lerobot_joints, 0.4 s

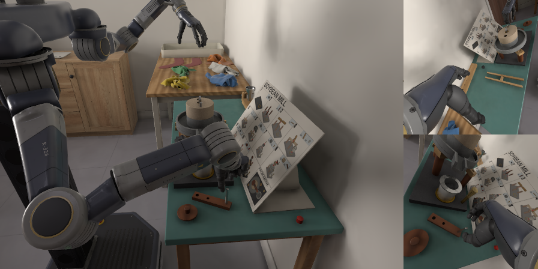R joints 57 59 -74 84 84 -73 -47, 515 -207 838, 1 3 -100, 44 90 3, 37, tips 15 21 124, 23 73 125, 6 74 125, -10 40 66, -21 39 60. L joints 76 87 -47 72 101 -103 -40, 442 447 1099, 0 0 -100, -75 66 0, 96, tips 15 17 120, 21 -108 123, 4 -111 123, -13 -111 120, -28 -108 100. Torso joints 518. Base. Camera 414 -720 1301, 6 86 -51, 100 -7 -1
{"right_j1.pos": 57.1, "right_j2.pos": 58.8, "right_j3.pos": -73.9, "right_j4.pos": 83.8, "right_j5.pos": 84.1, "right_j6.pos": -72.5, "right_j7.pos": -46.5, "right_grip.pos": 39, "right_thumb_x.pos": 15.0, "right_thumb_y.pos": 21.1, "right_thumb_z.pos": 124.1, "right_index_x.pos": 23.5, "right_index_y.pos": 73.0, "right_index_z.pos": 125.2, "right_middle_x.pos": 6.1, "right_middle_y.pos": 73.6, "right_middle_z.pos": 124.8, "right_ring_x.pos": -10.0, "right_ring_y.pos": 40.2, "right_ring_z.pos": 66.1, "right_little_x.pos": -21.0, "right_little_y.pos": 39.2, "right_little_z.pos": 59.6, "left_j1.pos": 76.1, "left_j2.pos": 87.5, "left_j3.pos": -46.7, "left_j4.pos": 72.0, "left_j5.pos": 100.7, "left_j6.pos": -103.4, "left_j7.pos": -39.7, "left_grip.pos": 100, "left_thumb_x.pos": 15.3, "left_thumb_y.pos": 16.6, "left_thumb_z.pos": 120.3, "left_index_x.pos": 21.0, "left_index_y.pos": -108.2, "left_index_z.pos": 123.2, "left_middle_x.pos": 3.8, "left_middle_y.pos": -111.1, "left_middle_z.pos": 123.3, "left_ring_x.pos": -12.7, "left_ring_y.pos": -110.8, "left_ring_z.pos": 119.6, "left_little_x.pos": -28.1, "left_little_y.pos": -108.3, "left_little_z.pos": 99.5, "t1.pos": 517.7, "forward.pos": 0.0, "left.pos": 0.0, "turn_left.pos": 0.0}

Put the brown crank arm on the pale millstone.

{"right_j1.pos": 57.2, "right_j2.pos": 57.6, "right_j3.pos": -74.5, "right_j4.pos": 83.2, "right_j5.pos": 83.4, "right_j6.pos": -71.8, "right_j7.pos": -47.5, "right_grip.pos": 41, "right_thumb_x.pos": 14.7, "right_thumb_y.pos": 20.1, "right_thumb_z.pos": 124.2, "right_index_x.pos": 23.5, "right_index_y.pos": 74.5, "right_index_z.pos": 125.4, "right_middle_x.pos": 6.1, "right_middle_y.pos": 74.0, "right_middle_z.pos": 124.8, "right_ring_x.pos": -10.0, "right_ring_y.pos": 40.0, "right_ring_z.pos": 65.9, "right_little_x.pos": -21.4, "right_little_y.pos": 39.2, "right_little_z.pos": 59.4, "left_j1.pos": 76.1, "left_j2.pos": 87.5, "left_j3.pos": -46.7, "left_j4.pos": 71.9, "left_j5.pos": 100.7, "left_j6.pos": -103.4, "left_j7.pos": -39.7, "left_grip.pos": 100, "left_thumb_x.pos": 15.3, "left_thumb_y.pos": 16.7, "left_thumb_z.pos": 120.2, "left_index_x.pos": 20.9, "left_index_y.pos": -110.9, "left_index_z.pos": 121.1, "left_middle_x.pos": 3.8, "left_middle_y.pos": -110.8, "left_middle_z.pos": 123.5, "left_ring_x.pos": -12.7, "left_ring_y.pos": -110.6, "left_ring_z.pos": 119.5, "left_little_x.pos": -28.1, "left_little_y.pos": -108.6, "left_little_z.pos": 100.0, "t1.pos": 517.7, "forward.pos": 0.0, "left.pos": 0.2, "turn_left.pos": 0.0}
